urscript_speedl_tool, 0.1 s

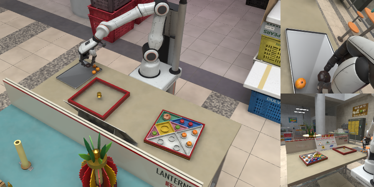R -349 1283 1780, 0 100 0, -98 0 -21, 18, tips 22 37 176, 22 91 178, 9 62 91, -14 58 81, -31 59 74. Base. Camera 1348, 2 66 75, 100 -2 0

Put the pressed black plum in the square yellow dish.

speedl(in_tool([0.067, -0.024, -0.029, 0.00, 0.00, -0.17]), a=5)
rq_move(249)
set_thumb([0.000, 0.000, 0.000])
set_index([0.000, 0.000, 0.000])
set_middle([0.001, 0.013, -0.007])
set_ring([-0.007, 0.019, -0.016])
set_little([0.000, 0.000, 0.000])
set_base([0.000, 0.000, 0.00])
